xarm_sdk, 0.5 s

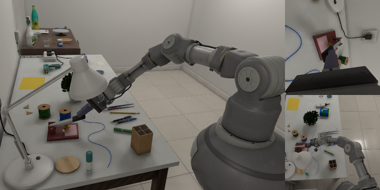R 716 -93 851, 59 51 -63, 47 41 78, 0. Camera 104 690 1438, 33 -84 -43, -91 -40 9
arm.set_servo_cartesian([715.6, -92.5, 850.6, 128.9, 0.2, 131.0])
arm.set_gripper_position(0)

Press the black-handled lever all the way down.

arm.set_servo_cartesian([710.6, -96.5, 803.4, 129.9, 0.1, 130.7])
